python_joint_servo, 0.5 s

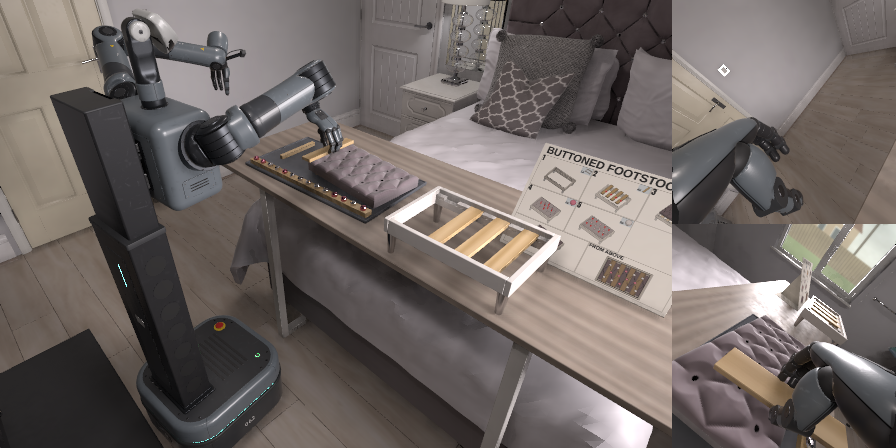R joints 106 43 -104 97 95 -100 163, 587 -136 126, 7 -2 -100, -6 -100 1, 34, tips 17 23 123, 26 73 125, 6 74 124, -15 73 121. L joints 124 92 -123 115 74 -83 106, 569 408 234, 1 1 -100, -47 -89 -1, 52, tips 17 -13 124, 27 -81 125, 6 -81 124, -16 -81 121. Torso joints 621. Base. Camera -493 -1081 767, 63 54 -56, 64 -77 -2
right.servo_j([1.851, 0.742, -1.816, 1.689, 1.657, -1.751, 2.853])
right.gripper.move(0.034)
right.move_thumb(0.017, 0.023, 0.123)
right.move_index(0.026, 0.073, 0.125)
right.move_middle(0.006, 0.074, 0.124)
right.move_ring(-0.015, 0.073, 0.121)
left.servo_j([2.156, 1.597, -2.150, 2.015, 1.286, -1.451, 1.843])
left.gripper.move(0.052)
left.move_thumb(0.017, -0.013, 0.124)
left.move_index(0.027, -0.081, 0.125)
left.move_middle(0.006, -0.081, 0.124)
left.move_ring(-0.016, -0.081, 0.121)
torso.move(0.621)
base.move(0.000, 0.000, 0.000)

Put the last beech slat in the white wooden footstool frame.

right.servo_j([1.873, 1.078, -1.904, 1.939, 1.562, -1.751, 2.768])
right.gripper.move(0.019)
right.move_thumb(0.021, 0.056, 0.111)
right.move_index(0.024, 0.053, 0.119)
right.move_middle(0.006, 0.066, 0.122)
right.move_ring(-0.015, 0.068, 0.120)
left.servo_j([2.156, 1.598, -2.151, 2.015, 1.285, -1.452, 1.843])
left.move_index(0.027, -0.082, 0.125)
base.move(0.000, 0.000, 0.001)
